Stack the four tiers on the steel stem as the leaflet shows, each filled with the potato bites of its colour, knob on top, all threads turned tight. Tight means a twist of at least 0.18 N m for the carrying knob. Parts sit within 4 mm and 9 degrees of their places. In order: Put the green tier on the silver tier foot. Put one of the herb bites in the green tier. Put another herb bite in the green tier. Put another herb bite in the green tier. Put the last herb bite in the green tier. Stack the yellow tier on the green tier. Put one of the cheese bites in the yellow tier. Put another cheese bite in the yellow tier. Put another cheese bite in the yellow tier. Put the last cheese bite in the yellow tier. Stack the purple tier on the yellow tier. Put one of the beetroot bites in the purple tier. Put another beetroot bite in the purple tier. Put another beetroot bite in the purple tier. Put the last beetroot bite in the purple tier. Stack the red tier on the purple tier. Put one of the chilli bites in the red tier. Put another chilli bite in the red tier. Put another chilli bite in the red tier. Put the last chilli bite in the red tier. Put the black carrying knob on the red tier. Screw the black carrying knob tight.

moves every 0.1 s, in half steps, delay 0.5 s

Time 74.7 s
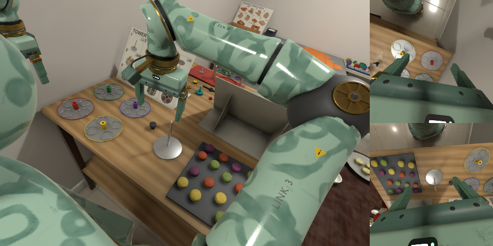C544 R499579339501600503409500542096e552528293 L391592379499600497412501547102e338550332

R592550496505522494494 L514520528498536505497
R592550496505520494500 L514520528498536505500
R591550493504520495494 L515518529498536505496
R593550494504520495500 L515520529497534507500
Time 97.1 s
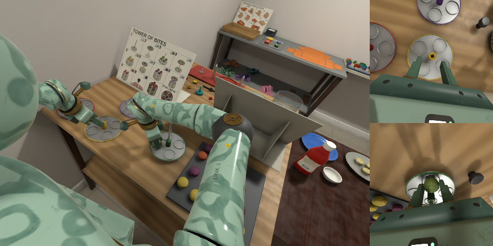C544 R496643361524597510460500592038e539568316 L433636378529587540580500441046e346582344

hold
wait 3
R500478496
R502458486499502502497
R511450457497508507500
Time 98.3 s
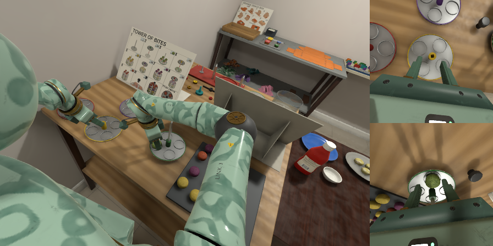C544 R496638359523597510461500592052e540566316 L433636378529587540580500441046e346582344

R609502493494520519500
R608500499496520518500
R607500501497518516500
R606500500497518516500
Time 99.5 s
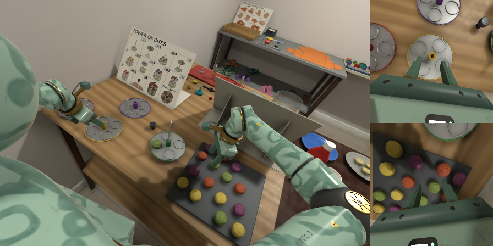C544 R553635342483599500501500600049e583570274 L433636378529587540580500441046e346582344

hold
hold
hold
R498498499
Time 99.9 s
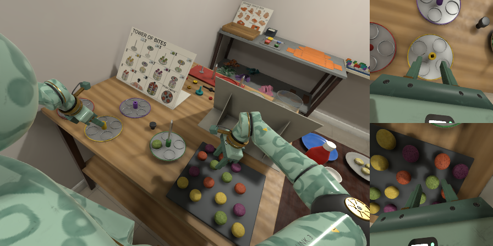C544 R556638343482598501502500600049e583572273 L433636378529587540580500441046e346582344

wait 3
R502514501500500500497
R501530503
R501536503
R502530501
R501518498
R501506498
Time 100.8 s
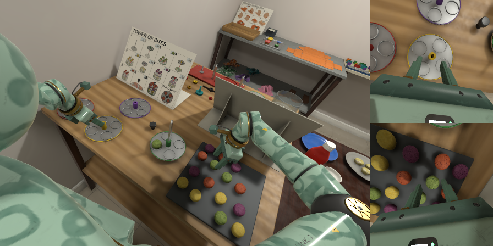C544 R555638343482598501502500600049e583572273 L433636378529587540580500441046e346582344

hold
R500500500501500498497
R498500499500500500496
hold
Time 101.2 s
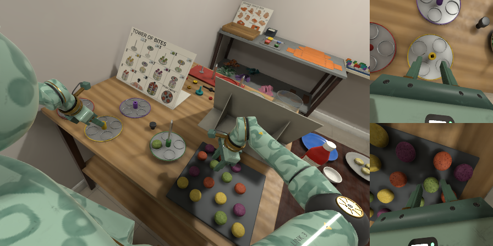C544 R556645343482598500502500600046e583575275 L433636378529587540580500441046e346582344

R501498498500502500497
hold
hold
R498500499500500500497
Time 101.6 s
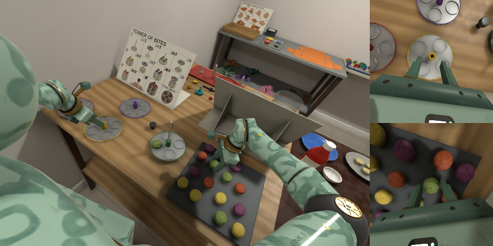C544 R556646343483599501502500600042e583575275 L433636378529587540580500441046e346582344

hold
hold
hold
R497480501
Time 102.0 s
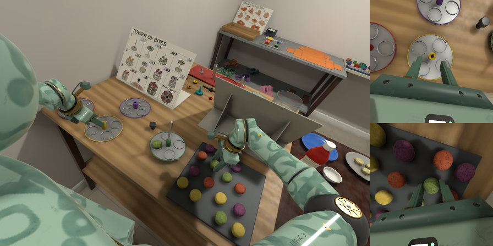C544 R556645343483598501503500600040e583575274 L433636378529587540580500441046e346582344

R491462505
R473448516500504500500
R450446528500510500500
R431460541500514500500
R418482549500518500500
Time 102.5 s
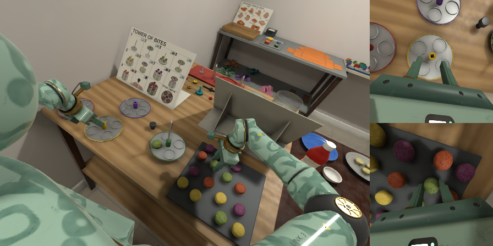C544 R556646343483598501503500600038e583575274 L433636378529587540580500441046e346582344

R412496552500518500500
R411502552500518500500
R414508549500518500500
R422514546502516501500
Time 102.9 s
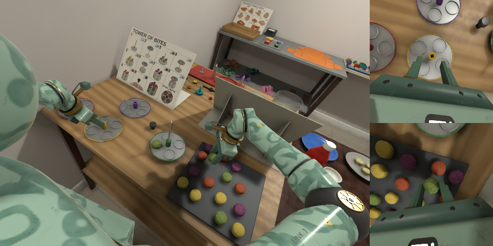C544 R550636347483598502507500600038e581571278 L433636378529587540580500441046e346582344

R446522532502510501500
R468526518502506501500
R486518507
hold
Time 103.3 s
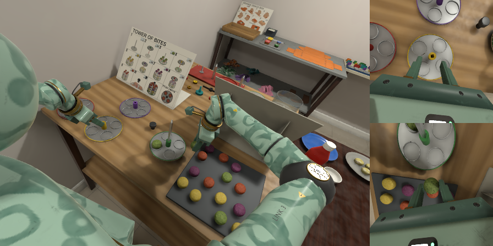C544 R529634359483599503521500598038e570572295 L433636378529587540580500441046e346582344

hold
hold
hold
hold
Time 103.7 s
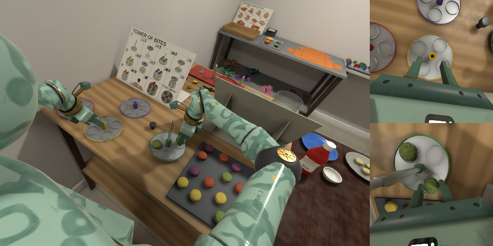C544 R519639365483598505528500596038e564575301 L433636378529587540580500441046e346582344

hold
R503500499
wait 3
R501508498
R501516498
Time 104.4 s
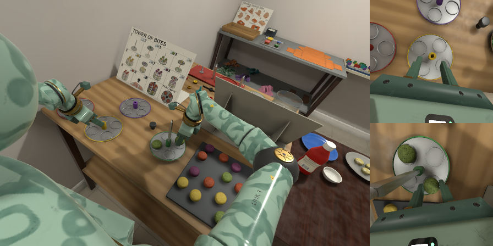C544 R519639365483598505528500596038e564576301 L433636378529587540580500441046e346582344

R503520499
R500516500
R500510500
R498504499500500500514
hold
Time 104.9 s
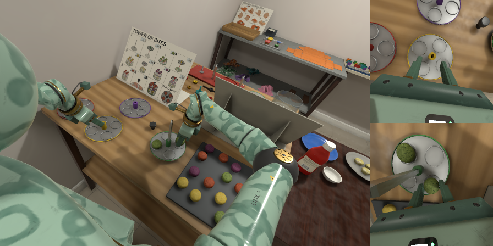C544 R519641365483598505528500596038e564576301 L433636378529587540580500441046e346582344

hold
hold
hold
hold
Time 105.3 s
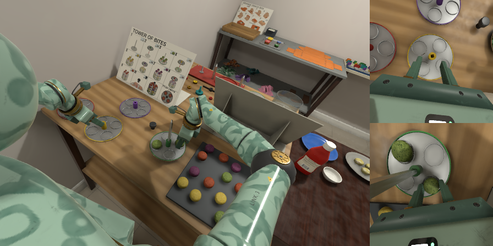C544 R519644366483598505528500596052e564578301 L433636378529587540580500441046e346582344

R504482495500502500500
R510464492500504500500
R530456478500514500500
R548458462500524500500
R564472452500530500500
R570484448498532499497
R571494446498534499500
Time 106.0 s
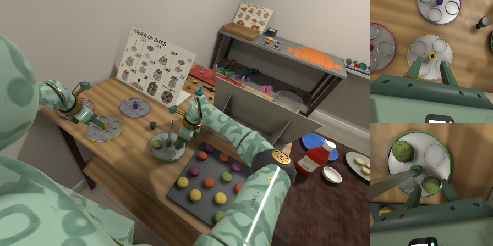C544 R520643365483598505529500596052e564578300 L433636378529587540580500441046e346582344

R571496446498534499500
R571498445500534500500
R571498446500534500500
R571498446498534499500
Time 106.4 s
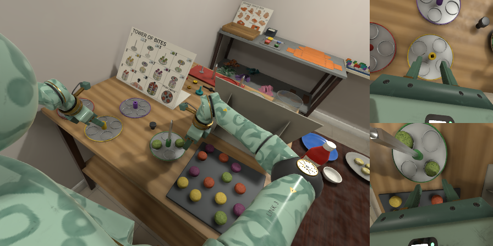C544 R529635358484598508543499590052e573573291 L433636378529587540580500441046e346582344

R571500446498534499500
R568504447498532499500
R561510453500528500500
R546518466500522500500
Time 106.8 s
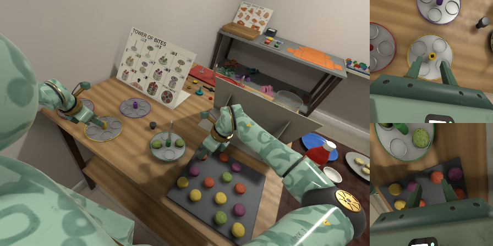C544 R544634347487598512565499576049e582573275 L433636378529587540580500441046e346582344

R527524479498514499500
R511518490498506499500
hold
hold
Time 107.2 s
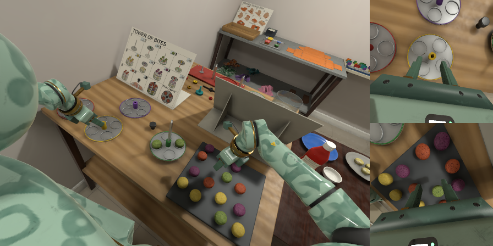C544 R561634334491598515583500555049e588574256 L433636378529587540580500441046e346582344

R500498500
hold
hold
hold
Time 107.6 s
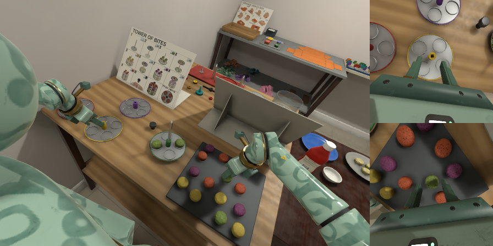C544 R566638330492599515588500548049e589575253 L433636378529587540580500441046e346582344

R500514500500500500497
R500528500
R500534500500500500497
R500530500
R498520499
hold
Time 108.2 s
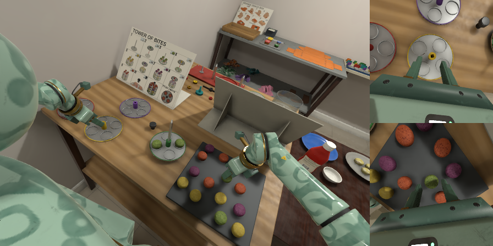C544 R566638330492599515588500548049e589575252 L433636378529587540580500441046e346582344

hold
R500500500502500501497
R500500500500500500496
R501500498500500500500
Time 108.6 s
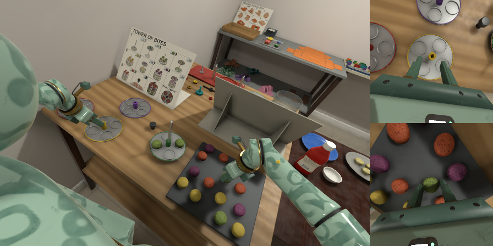C544 R566645330492599515588500548043e588577253 L433636378529587540580500441046e346582344

R499500497500500500497
hold
hold
R500500500
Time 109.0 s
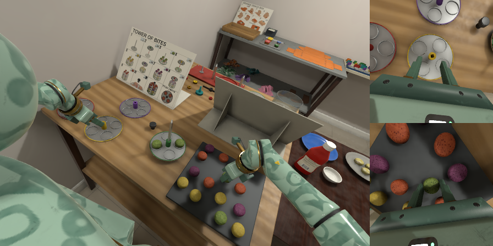C544 R566646330492598516588500548040e588577253 L433636378529587540580500441046e346582344

hold
hold
R497482501
R492462503500504500500
R471448511500512500500
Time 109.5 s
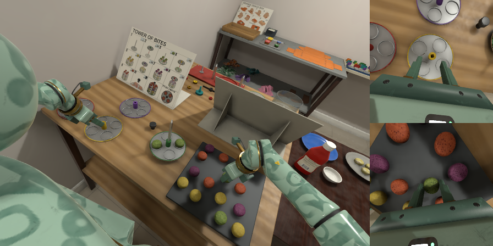C544 R566646330492599515588500548038e588577253 L433636378529587540580500441046e346582344

R448446518500520500500
R428460527500528500500
R418480531500532500500
R413494533500534500500
R413500533500534500500
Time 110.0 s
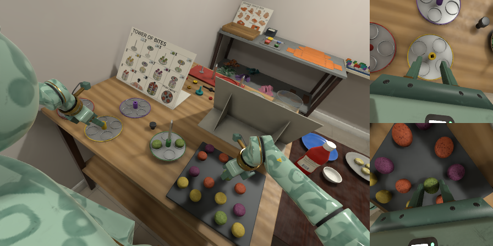C544 R564639331492598516590500544038e588576254 L433636378529587540580500441046e346582344

R413502531500536500500
R412502530500536500500
R412502530500534500500
R413502531500534500500
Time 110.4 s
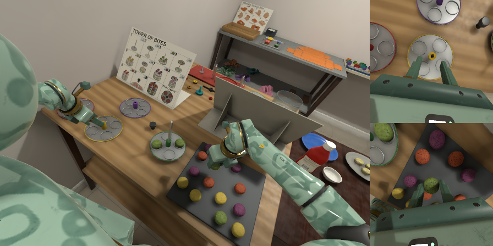C544 R549634337496598517597500526038e587575263 L433636378529587540580500441046e346582344

R418506531502534501500
R424514527502530501500
R443522518500522500500
R466524511500514500500
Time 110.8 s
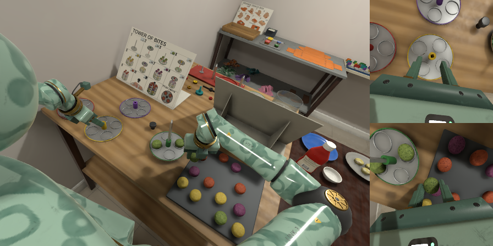C544 R530634344501599517600499499038e580577280 L433636378529587540580500441046e346582344

R485516504
hold
hold
hold
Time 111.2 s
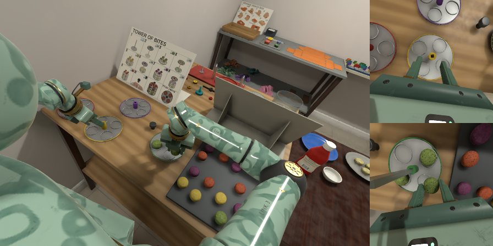C544 R512638351505599516597499474038e567581298 L433636378529587540580500441046e346582344

hold
R500508500
R498516499
R498518499
R500514500
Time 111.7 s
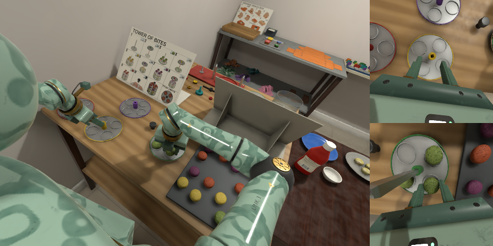C544 R510640351505599516596499472038e565582299 L433636378529587540580500441046e346582344

R500510500
R500504500500500500514
hold
hold
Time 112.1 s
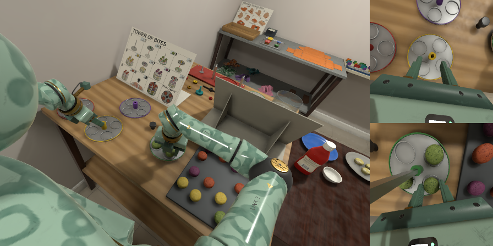C544 R510642351505599516596500472038e565584299 L433636378529587540580500441046e346582344

hold
hold
hold
R502482495
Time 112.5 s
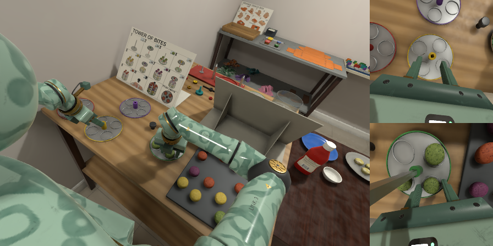C544 R510644352505599516596499472052e564585299 L433636378529587540580500441046e346582344

R508464486499498502500
R527456464495492502500
R544458441490488502500
R557472423486484502500
R565486415483482503497
R567496412483480503500
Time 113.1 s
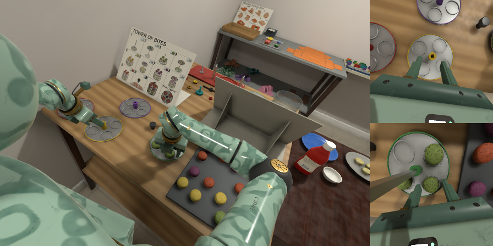C544 R511641351505599516596500472052e565584299 L433636378529587540580500441046e346582344

R567498412484480501500
R569498411482480501500
R569498411482482501500
R569498411483482499500
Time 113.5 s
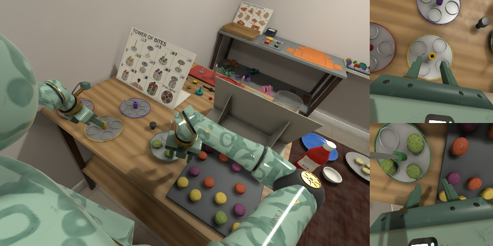C544 R522634335501600508599500483049e577578285 L433636378530587540580500441046e346582344

R569498411483480499500
R566504414483482499500
R560510422486484498500
R544520443490488498500
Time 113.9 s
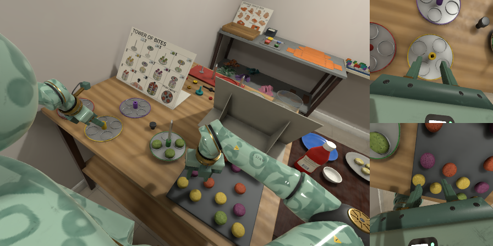C544 R537634317500600497600500498049e586575266 L433636378530587540580500441046e346582344

R527524464492492498500
R513518482
hold
hold
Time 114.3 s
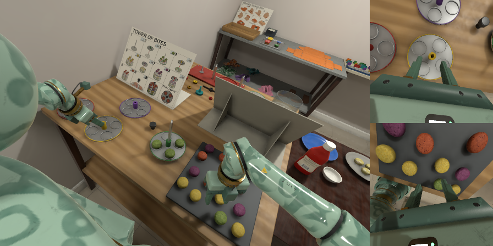C544 R549634301501599487600500510049e589573251 L433636378530587540580500441046e346582344

hold
hold
R499514502500500500497
R497530501500500500496
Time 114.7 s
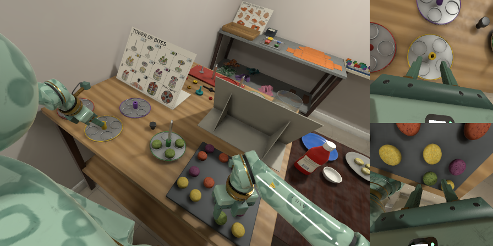C544 R554638294502598483599500515049e589573242 L433636378529587540580500441046e346582344

R497534501
R498530499
R500518500
R500508500
hold
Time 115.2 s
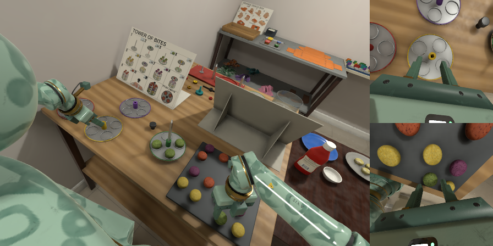C544 R554640294503598483599500515045e589574242 L433636378529587540580500441046e346582344

hold
R501498498500500500497
R501498498500500500496
hold
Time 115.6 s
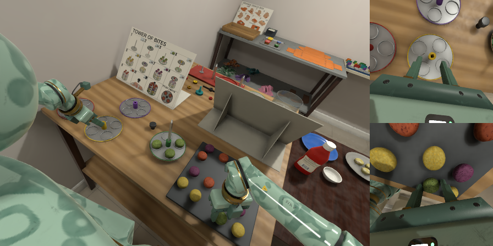C544 R554646294503598483599500515045e589576244 L433636378529587540580500441046e346582344

R498500499500500500497
hold
hold
hold
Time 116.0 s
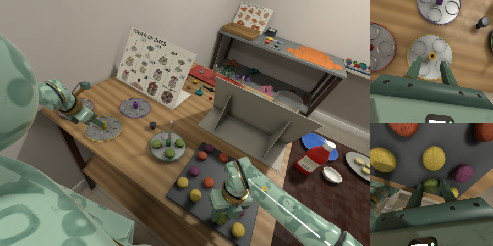C544 R554646294503598483599500515041e589576244 L433636378529587540580500441046e346582344

hold
R499480502500500500497
R496460509500500500496
R489446534500500500509
R480444559500500500497e497476565
R472460582500500500496
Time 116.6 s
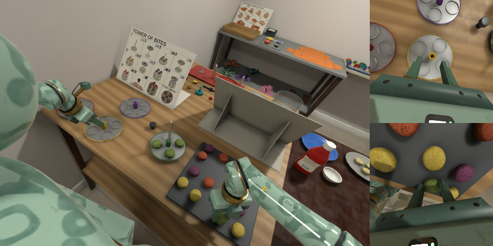C544 R554646294503598482599500515039e589576244 L433636378529587540580500441046e346582344

R466480594500500500509
R462494602500500500509
R462498602
R462500602
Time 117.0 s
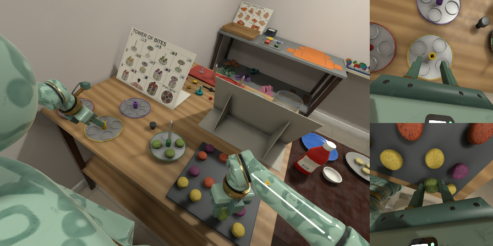C544 R552637299503598483599500515037e589572251 L433636377529587540580500441046e346582344

R462500602
R464500602
R464500602
R464500602
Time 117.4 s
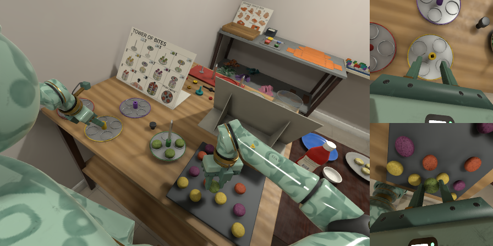C544 R546633317503598482599500514037e585571268 L433636378529587540580500441046e346582344

R464500602
R462500602
R458502597
R442504588
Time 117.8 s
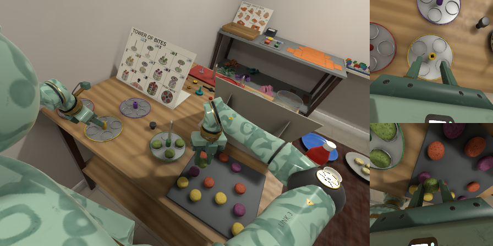C544 R537633342502598481599500514037e571571293 L433636378529587540580500441046e346582344

R426504570
R414510535
R414518505
R437528493
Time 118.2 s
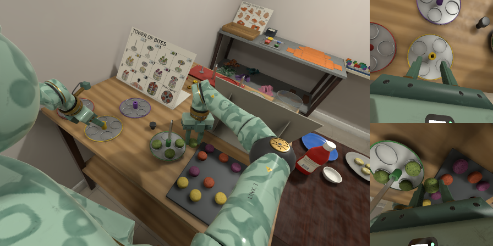C544 R530633361502598481599500514037e558571306 L433636378529587540580500441046e346582344

R463530494
R484520497
hold
hold
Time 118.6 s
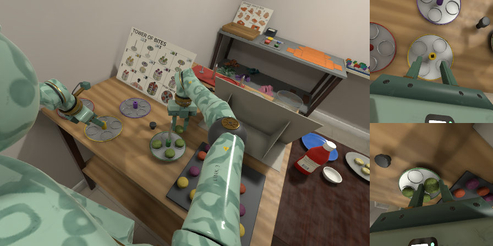C544 R515634376503598482599500514037e536572317 L433636378529587540580500441046e346582344

hold
hold
R500508500
R500518500
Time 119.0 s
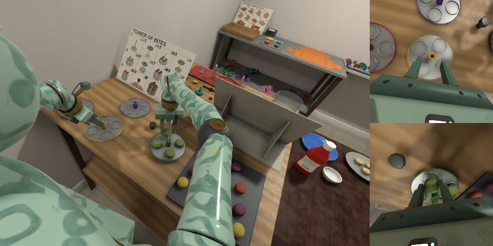C544 R506640375503598482599500514037e532576319 L433636378529587540580500441046e346582344

R500520500
R500516500
R500510500
R501504498500500500515
hold
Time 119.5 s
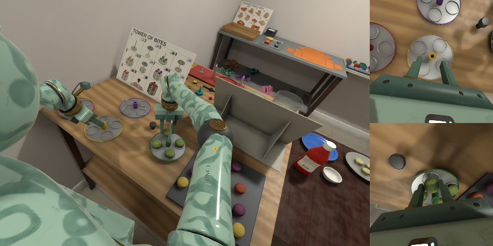C544 R506641375503598483599500515037e532577319 L433636378529587540580500441046e346582344

hold
hold
hold
hold
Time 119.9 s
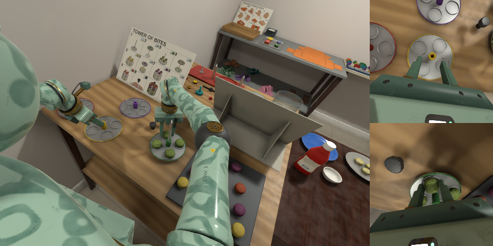C544 R506644375503598483599500515037e531579319 L433636378529587540580500441046e346582344

R503478499 L504510502
R513460501502500501497 L509520509
R541452508504500502500 L512530512
R570454506504500502500 L513536515
R585468488506500501500 L512532512
R585484462506500501500 L508522510
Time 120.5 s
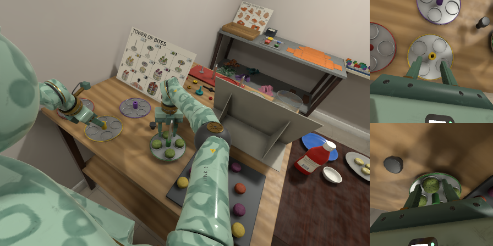C544 R506644375503598482599500514052e532578319 L433637378529587540580500441046e346583344

R564494428506500501500e610502438 L505510504
R540498404506500501500 L502504501501500498466
R523500392506500501500
R517500391504500502500
